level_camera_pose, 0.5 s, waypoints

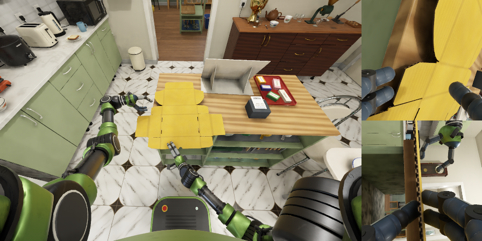R -64 759 357, -51 -15 85, -1 -98 -18, 0, tips 0 -8 145, 12 7 146, -12 7 145. L -227 677 614, 74 62 25, 59 -78 19, 58, tips 0 38 146, 12 -37 147, -12 -37 147. Base. Head 0 54. Camera 745, 0 81 58, 100 0 0
R484690339449485585499402482000t500500500i500500500m500500500 L443669404574562525559422519058t500500500i500500500m500500500 B500500500 E500500

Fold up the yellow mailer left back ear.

Rt500513493i500489495m500492497 L453674403574563525560422520058m500500499
